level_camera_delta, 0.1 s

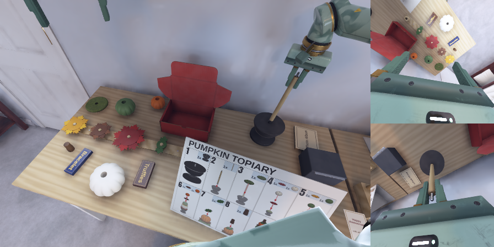R 373 379 494, 1 100 1, -85 0 53, 15. L -227 137 399, 0 100 0, -97 0 -26, 110. Base. Head -15 50. Camera 1473, 0 77 64, 100 0 0

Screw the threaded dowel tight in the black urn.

R500501500500548500492 L500500500 B500500500
